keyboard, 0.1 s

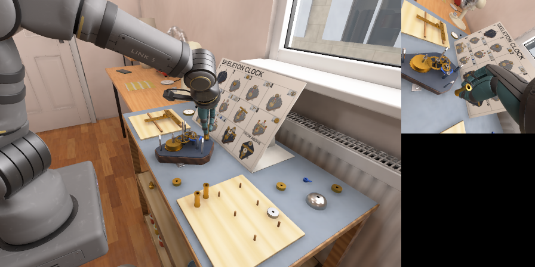R 20 286 525, 0 100 0, 31 0 95, 9, tips 12 29 105, 20 51 106, 5 50 105. Base. Camera 428, 0 50 87, 100 -1 0

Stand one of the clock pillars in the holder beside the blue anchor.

> a2 f2 w7 x9 thumb 1 0 -1
